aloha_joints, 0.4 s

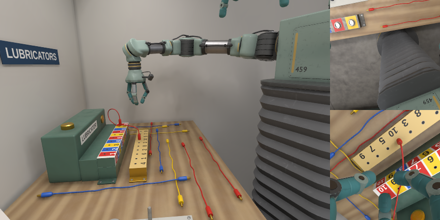R joints 99 61 -103 68 129 -107 38, 521 -525 218, -2 -1 -100, 100 4 -2, 28, tips 0 -22 147, 19 11 146, -19 11 147. L joints 129 9 -85 85 -97 129 -53, 382 -23 519, 0 0 -100, 0 -100 0, 142, tips 0 82 147, 71 -41 147, -71 -41 147. Torso joints 478. Base. Camera 761 344 384, -39 -89 -23, -91 41 -3
[2.258, 0.153, -1.476, 1.490, -1.699, 2.245, -0.927, 1.00, 0.000, 0.082, 0.147, 0.071, -0.041, 0.147, -0.071, -0.041, 0.147, 1.736, 1.065, -1.805, 1.189, 2.259, -1.860, 0.662, 0.20, 0.000, -0.022, 0.147, 0.019, 0.011, 0.146, -0.019, 0.011, 0.147, 0.478, 0.000, 0.000, 0.000]

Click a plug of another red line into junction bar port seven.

[2.259, 0.152, -1.477, 1.488, -1.699, 2.246, -0.928, 1.00, 0.000, 0.082, 0.147, 0.071, -0.041, 0.147, -0.071, -0.041, 0.147, 1.835, 1.060, -1.919, 1.629, 2.385, -2.047, 0.766, 0.20, 0.000, -0.022, 0.147, 0.019, 0.011, 0.146, -0.019, 0.011, 0.147, 0.478, 0.000, 0.000, 0.000]
